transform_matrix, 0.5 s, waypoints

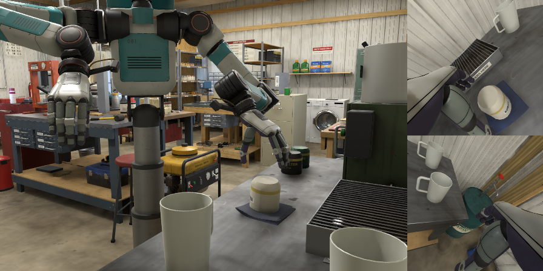R 517 -153 222, 0 0 -100, 100 0 0, 93, tips 15 -10 122, 21 103 119, 4 105 123, -13 105 119, -28 101 98. L 461 274 127, 2 1 -100, -78 -62 -2, 93, tips 15 8 122, 22 -104 119, 3 -102 123, -13 -102 120, -28 -100 99. Camera 1222 -47 331, -96 21 -16, 21 98 -1
right matrix: 0.001 1.000 -0.002 0.517 1.000 -0.001 0.000 -0.153 0.000 -0.002 -1.000 0.222; gripper: 0.093; thumb: 0.015 -0.010 0.122; index: 0.021 0.103 0.119; middle: 0.004 0.105 0.123; ring: -0.013 0.105 0.119; little: -0.028 0.101 0.098
left matrix: 0.624 -0.782 0.016 0.461 -0.782 -0.623 0.011 0.274 0.001 -0.019 -1.000 0.127; gripper: 0.093; thumb: 0.015 0.008 0.122; index: 0.022 -0.104 0.119; middle: 0.003 -0.102 0.123; ring: -0.013 -0.102 0.120; little: -0.028 -0.100 0.099

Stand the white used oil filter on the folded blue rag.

right matrix: 0.001 1.000 -0.001 0.516 1.000 -0.001 0.000 -0.153 0.000 -0.001 -1.000 0.222
left matrix: 0.624 -0.782 0.014 0.384 -0.782 -0.624 0.012 0.269 0.000 -0.018 -1.000 0.168; thumb: 0.015 0.007 0.123; index: 0.022 -0.103 0.120
